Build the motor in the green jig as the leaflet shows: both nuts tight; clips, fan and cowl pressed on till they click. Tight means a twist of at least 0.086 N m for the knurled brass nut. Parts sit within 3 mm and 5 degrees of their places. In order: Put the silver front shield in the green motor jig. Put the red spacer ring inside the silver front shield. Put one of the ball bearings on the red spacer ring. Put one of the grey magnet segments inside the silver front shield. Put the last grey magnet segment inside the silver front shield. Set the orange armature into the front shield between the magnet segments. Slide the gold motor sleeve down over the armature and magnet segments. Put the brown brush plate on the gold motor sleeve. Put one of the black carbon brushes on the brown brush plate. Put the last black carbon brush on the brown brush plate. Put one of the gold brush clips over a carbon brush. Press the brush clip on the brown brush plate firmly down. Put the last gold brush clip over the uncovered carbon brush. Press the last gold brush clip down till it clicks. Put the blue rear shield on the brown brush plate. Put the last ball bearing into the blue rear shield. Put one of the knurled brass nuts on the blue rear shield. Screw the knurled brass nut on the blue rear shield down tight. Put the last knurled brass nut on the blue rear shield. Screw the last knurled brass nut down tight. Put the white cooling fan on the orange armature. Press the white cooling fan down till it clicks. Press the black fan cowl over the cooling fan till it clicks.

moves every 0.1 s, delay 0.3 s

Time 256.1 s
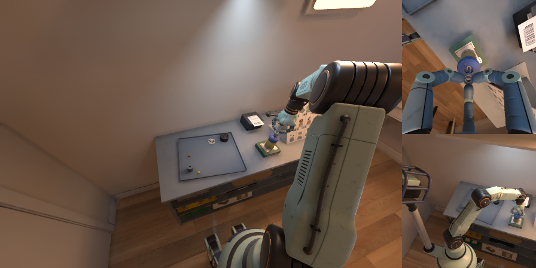C548 R606640380500600500568500573016t500482632i514507632m487507632e572536312

R500502501
R500503501
R500506501
R500510500
R500515500
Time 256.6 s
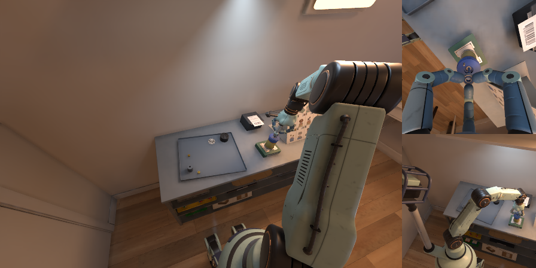C548 R606640380500600500568500573016t500482632i514507632m487507632e572536312

R500518500
R500515500
R500511500
hold
R500501500
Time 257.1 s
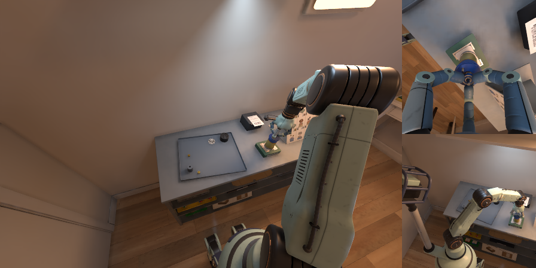C548 R606647381500600500568500573016t500482632i514507632m487507632e573538314

Rt500508495i490493492m508494494
hold
Rt500506497i492495494m506496496
Rt500502499i497498498m502499499
Rt500499500i501500500m499501500
Rt500496500i503502500m497502500
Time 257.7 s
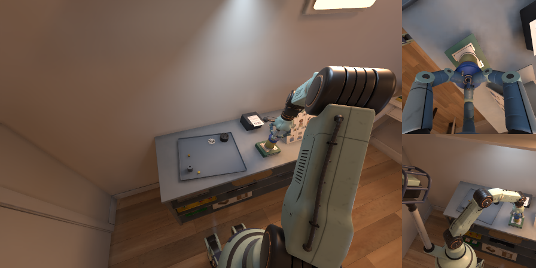C548 R606649381500600500569500573016t500482632i514507632m487507632e573539315

Ri504502500m496502500
Rm497502500
Rt500498500
Rt500498500
hold
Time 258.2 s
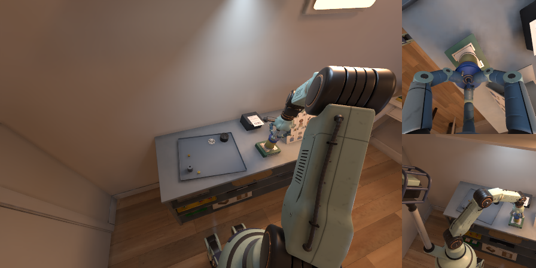C548 R606649381500600500569500573021t500480632i516508632m485508632e573539315

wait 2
R501499499
R501497498
R500491498t500501500i500501500m498501500
R500484499t500502501
R500480500i500501501m498501501
R500481500
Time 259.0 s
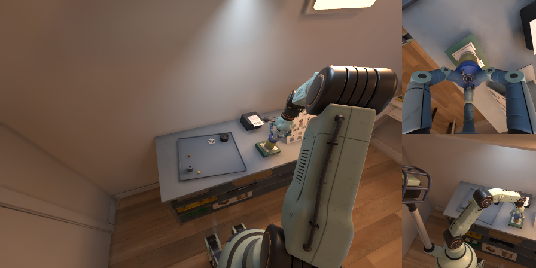C548 R606648380500600500568500573025t500477632i518509632m484509632e573539314

R500488500
R500496500i500501500m500501500
hold
hold
R492496499500503500500t500502499i498499499m502499499
